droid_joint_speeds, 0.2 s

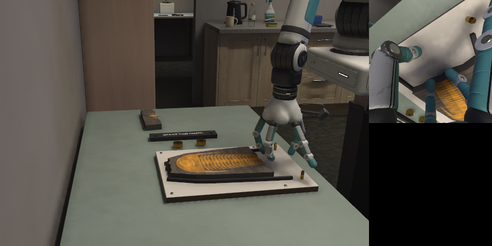R joints -36 29 130 -1 21 32, 376 227 905, 1 0 -100, 100 8 1, 56, tips 0 -36 147, 109 -35 133, 21 29 147, -21 29 147, -113 -37 129. Torso joints 762. Base. Camera 778 1145 1332, -15 -93 -34, -99 16 1

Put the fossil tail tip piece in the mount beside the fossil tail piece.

[0.26, -0.12, 0.00, 0.01, 0.11, -0.27, 0.56, 0.000, -0.024, 0.000, 0.000, 0.000, 0.000, 0.012, 0.019, -0.001, -0.013, 0.017, 0.002, 0.000, 0.000, 0.000, 0.000, 0.000, 0.000, 0.00]
